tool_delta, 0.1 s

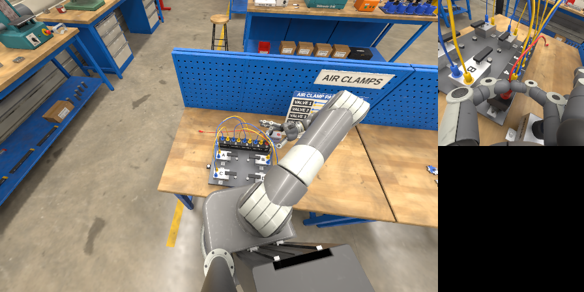R 295 778 521, -88 45 -15, -26 -18 95, 0, tips 0 -14 158, 30 118 163, 0 7 160, -30 117 163. Base. Camera 890, 0 85 52, 100 0 0

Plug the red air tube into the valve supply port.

R479494509501500500501t500506498i500499500m500490497r500499500 B500500500
